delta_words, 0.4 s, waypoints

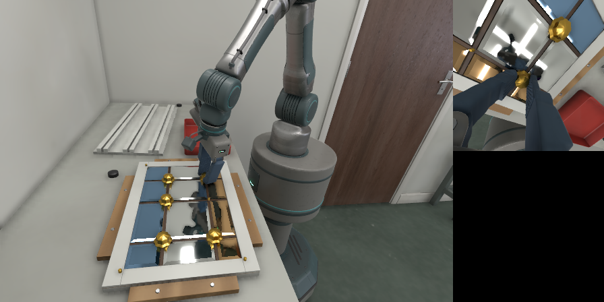R -32 372 553, -10 98 17, -49 -20 85, 23. Base. Camera 405, 4 48 88, 100 -8 0

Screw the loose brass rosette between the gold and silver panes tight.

R right 4 away 1 cw 21 close 22 B500500500
